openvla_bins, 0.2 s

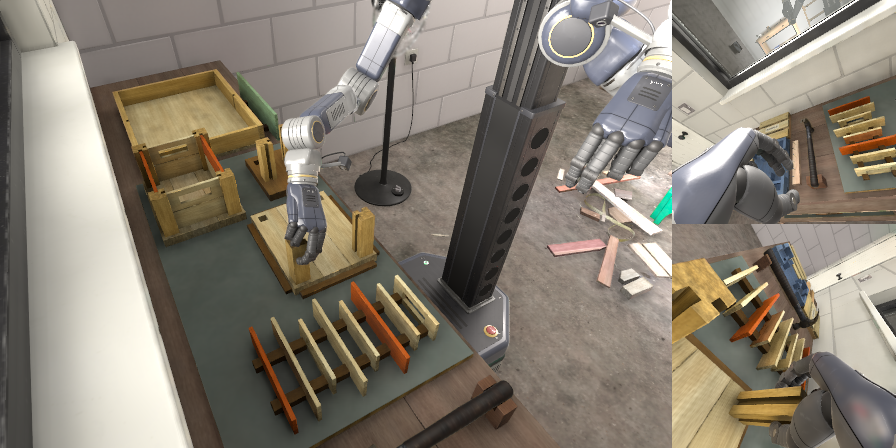R -74 55 888, -34 81 48, 43 59 -69, 35, tips 11 20 124, 24 70 126, 7 71 125, -10 43 56, -22 41 51. L 336 -66 584, -10 73 68, 65 -46 60, 24, tips 15 -27 124, 24 -66 125, 7 -66 125, -10 -40 66, -22 -39 60. Base. Camera 1550, -1 -73 -68

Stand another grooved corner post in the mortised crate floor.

128 115 116 128 128 128 153 130 122 128 128 137 128 128 137 128 128 128 131 128 127 130 128 128 128 128 128 128 64 128 128 128 128 128 128 128 128 128 128 128 128 128 128 128 128 128 128
